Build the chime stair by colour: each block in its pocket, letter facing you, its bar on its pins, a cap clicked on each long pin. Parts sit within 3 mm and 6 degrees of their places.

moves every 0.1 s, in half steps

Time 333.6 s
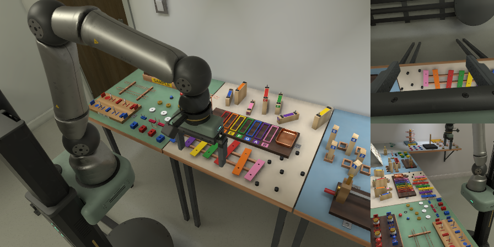C541 R491622362500600500418500557110e413542403

hold
B500497500
B500490500
B500480500
B500470500
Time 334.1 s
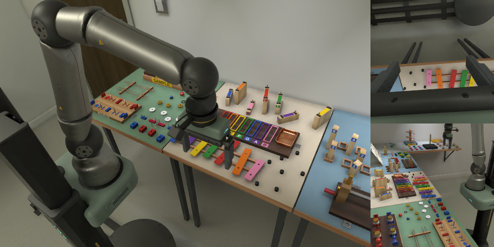C541 R496622359500600500418500557110e416542401

B499461501
B499453501
B500446500
B500441500
B499437501
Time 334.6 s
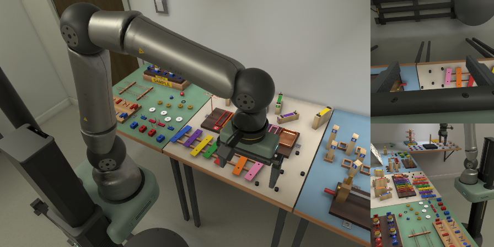C541 R519622343500600500417500556110e438542385

B499434501
B499433501
B499433501
B500435501
B499438500
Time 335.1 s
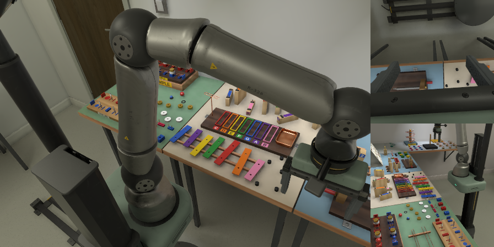C541 R550623322500600500417500556110e468542364

B499444500
B500450501
B499457501
B499464500
B500473500
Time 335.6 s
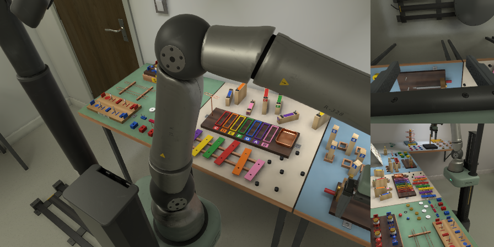C541 R570622308500600500417500556110e490542349

B500483500
hold
hold
hold
hold
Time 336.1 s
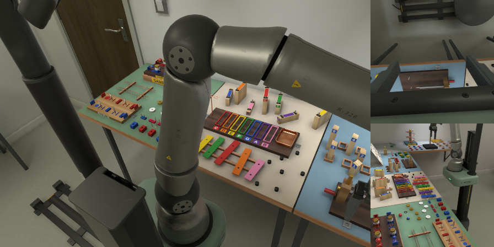C541 R572622307500600500417500556110e494542347

hold
hold
R497506530
R493512565
R488516597
R487518615
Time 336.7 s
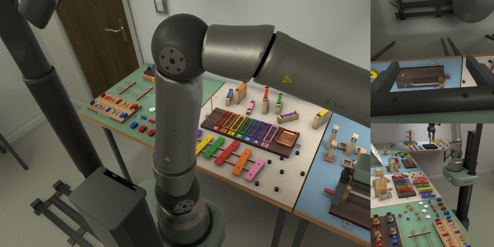C541 R571625319500600500417500556110e488541347

R484520625
R485522627
R485522627
R485520627
R484520625
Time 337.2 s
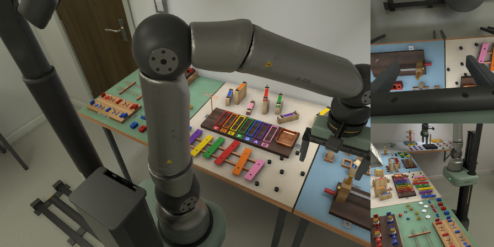C541 R566630354500600499417500556110e482541348

R486522625502502501460
R486522625502502501460
R485522627500500500460
R485522627500500500460
R485522627
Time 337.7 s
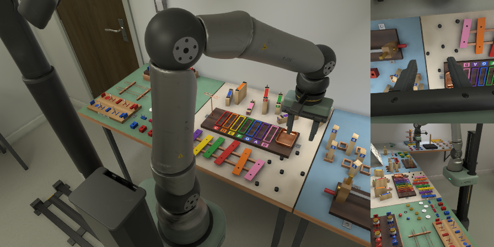C541 R562637389500600499418501557036e487542356

R486520625
R486520625
R486522625
R485522627
R486522625
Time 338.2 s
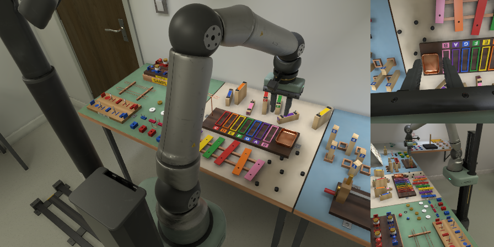C541 R558642424500600499418500557034e495546372

R487520621
R489518601
R492514577
R496506541
hold
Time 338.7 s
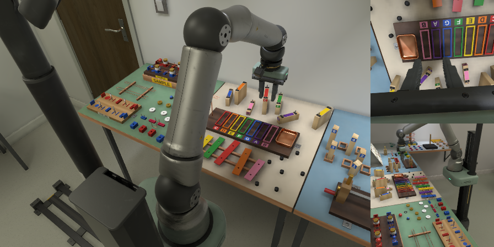C541 R555647448500600499418500557034e501552386

hold
hold
R506500521
R514500546502498501500
R523502578502492501500
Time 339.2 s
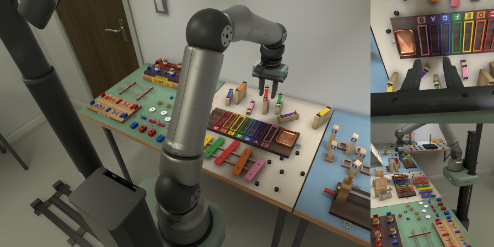C541 R557646453500600500417500556034e502554389

R528502596500488500500
R531508605501484498500
R531516605501482498500
R530530603500480500500
R530550596500480500500
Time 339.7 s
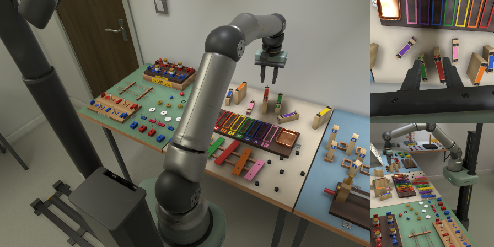C541 R565650481500600499410500543034e513574409

R525570576502484499500
R517584555502486499500
R509576532502490501500
R504558514
R501530502
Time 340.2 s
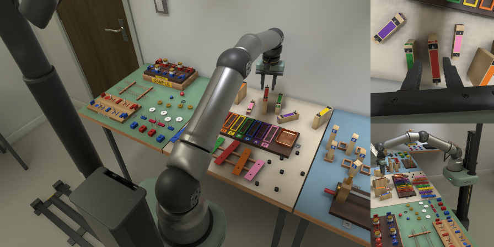C541 R569669494499600500406499533034e520593420

R498510499501500498500
hold
hold
R499518502500498500500
R497538503
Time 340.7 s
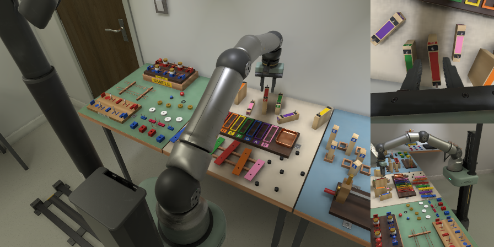C541 R569672494500600500405500532034e520593420

R497546503500498500500
R500540500500498500493
R500524500
R500508500500500500484
hold
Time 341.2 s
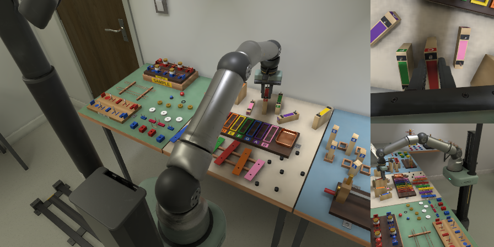C541 R569680494500600500405500531019e520596421

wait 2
R500496500
R500472500
R496440499500502500500
R481408494500506500500
R464390489500510500500
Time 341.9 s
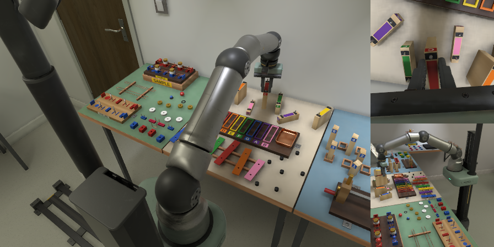C541 R567668494500600500406500533019e518591419

R439394480500514500500
R416412473500516500500
R395436469500518500500
R385456466499518502500
R380476462499516502500
